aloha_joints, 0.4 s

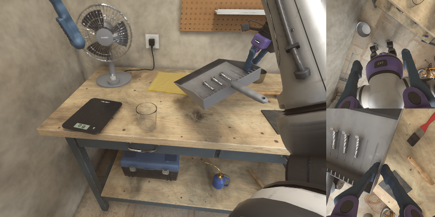R joints 137 17 109 85 54 67 99, 366 -678 221, 26 -1 -97, -16 -99 -3, 3. L joints 142 -1 -101 71 -38 98 -109, 373 -57 408, 0 0 -100, 0 -100 0, 100. Torso joints 264. Camera 108 -55 468, 62 -50 -60, -63 -78 0
[2.476, -0.010, -1.757, 1.247, -0.658, 1.705, -1.908, 1.00, 2.388, 0.291, 1.895, 1.489, 0.951, 1.175, 1.735, 0.03, 0.264]

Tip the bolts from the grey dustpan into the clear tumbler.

[2.476, -0.006, -1.757, 1.253, -0.658, 1.702, -1.906, 1.00, 2.393, 0.217, 1.960, 1.414, 0.902, 1.173, 1.612, 0.00, 0.264]
